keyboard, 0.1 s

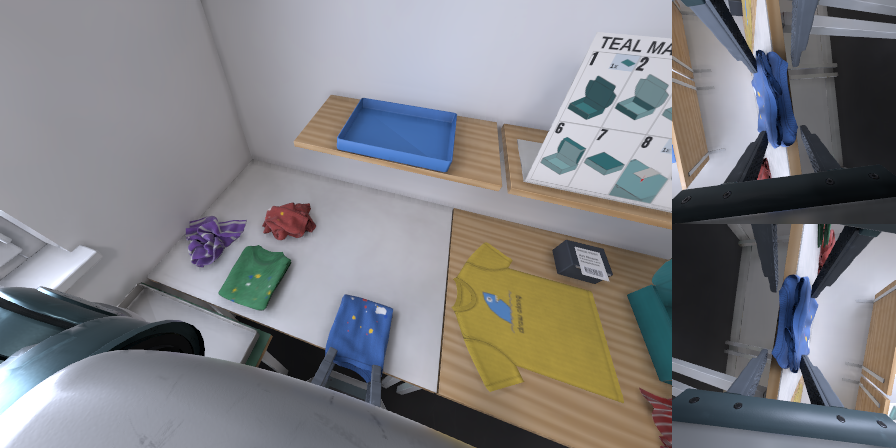R 107 808 85, 18 31 93, 10 -95 30, 60. L -15 808 128, 42 31 85, -10 95 -30, 60. Base. Head 18 52. Camera 1593, 0 79 61, 100 0 0

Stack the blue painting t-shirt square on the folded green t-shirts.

R> r1 w1 x12 L> d1 r1 w1 x13
